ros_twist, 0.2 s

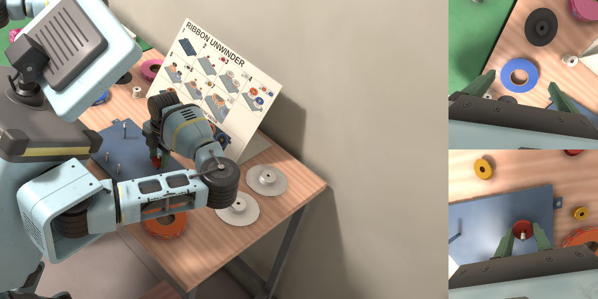R 455 -101 905, 0 0 -100, 3 -100 0, 39. L 538 320 960, 0 0 -100, 35 -94 0, 110. Base. Camera -331 -908 2054, 58 43 -69, 70 -70 15

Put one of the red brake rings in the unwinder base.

right_twist: {linear: {x: 0.002, y: -0.003, z: -0.085}, angular: {x: 0.00, y: 0.00, z: 0.00}}
right_gripper: {position: 0.029}
left_twist: {linear: {x: 0.000, y: 0.000, z: 0.000}, angular: {x: 0.00, y: 0.00, z: 0.00}}
left_gripper: {position: 0.110}
cmd_vel: {linear: {x: 0.000, y: 0.000}, angular: {z: 0.00}}
